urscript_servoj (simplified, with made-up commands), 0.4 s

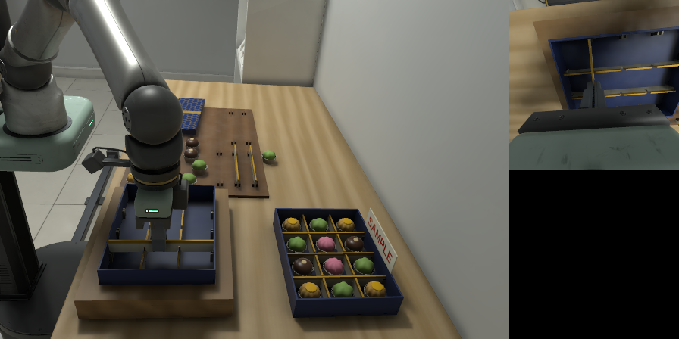R joints 47 47 -13 68 11 67 -60, 417 -523 76, 0 0 -100, 0 100 0, 2. Torso joints 447. Base. Camera 489 -1022 528, 12 84 -52, 99 -9 8
servoj([0.8201, 0.8218, -0.2297, 1.1817, 0.1840, 1.1623, -1.0524])
rq_move(251)
set_torso([0.447])
set_base([0.000, 0.000, 0.0000])

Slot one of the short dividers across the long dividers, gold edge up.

servoj([0.8196, 0.8212, -0.2292, 1.1883, 0.1841, 1.1565, -1.0526])
rq_move(255)
